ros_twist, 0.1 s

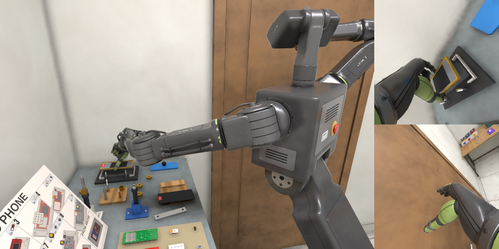R 217 -384 585, 82 -55 -15, -57 -80 -20, 96, tips 15 -12 123, 21 106 124, 4 106 125, -13 107 122, -28 104 102. L 707 313 66, 29 42 -86, -82 57 1, 44, tips 14 -7 125, 15 -87 125, 6 -45 63, -10 -43 56, -22 -42 51. Base. Camera -229 715 578, 69 -65 -32, -69 -73 -2

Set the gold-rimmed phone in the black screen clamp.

right_twist: {linear: {x: 0.000, y: 0.000, z: 0.000}, angular: {x: 0.00, y: 0.00, z: 0.00}}
right_gripper: {position: 0.096}
right_thumb: {thumb_x: 0.000, thumb_y: 0.000, thumb_z: 0.000}
right_index: {index_x: 0.000, index_y: 0.000, index_z: 0.000}
right_middle: {middle_x: 0.000, middle_y: 0.000, middle_z: 0.000}
right_ring: {ring_x: 0.000, ring_y: 0.000, ring_z: 0.000}
right_little: {little_x: 0.000, little_y: 0.000, little_z: 0.000}
left_twist: {linear: {x: 0.002, y: 0.002, z: -0.064}, angular: {x: 0.04, y: 0.00, z: -0.04}}
left_gripper: {position: 0.029}
left_thumb: {thumb_x: 0.000, thumb_y: 0.000, thumb_z: 0.000}
left_index: {index_x: 0.000, index_y: 0.000, index_z: 0.000}
left_middle: {middle_x: 0.000, middle_y: 0.000, middle_z: 0.000}
left_ring: {ring_x: 0.000, ring_y: 0.000, ring_z: 0.000}
left_little: {little_x: 0.000, little_y: 0.000, little_z: 0.000}
cmd_vel: {linear: {x: 0.000, y: 0.000}, angular: {z: 0.00}}
